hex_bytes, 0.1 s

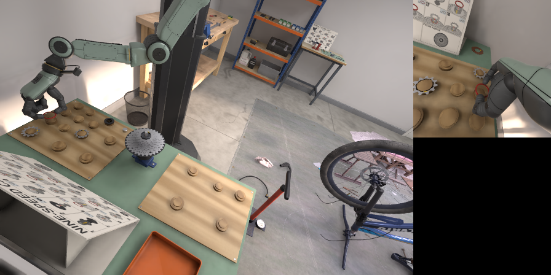R -467 607 585, 15 98 -14, -61 -2 -79, 20, tips 22 29 129, 23 82 131, 8 53 82, -13 49 73. Base. Camera 637, 18 68 71, 97 -26 0

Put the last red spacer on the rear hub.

8697E57B0800800800DA8800800800800800800800800800800800800800800800
